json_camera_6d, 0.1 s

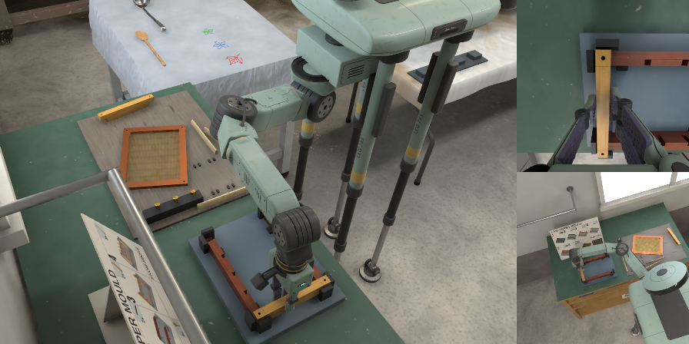R 59 275 1037, -4 71 71, -50 -62 60, 19. Base. Camera 990, 4 -71 -70
{"arm": {"position": [0.059, 0.275, 1.037], "rotation": [-0.864, 0.333, -0.377, -0.502, -0.625, 0.598], "gripper": 0.019}, "base": [0.000, 0.000, 0.000]}

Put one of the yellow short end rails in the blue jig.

{"arm": {"position": [0.058, 0.283, 1.044], "rotation": [-0.864, 0.332, -0.378, -0.502, -0.622, 0.601], "gripper": 0.000}, "base": [0.000, 0.000, 0.000]}
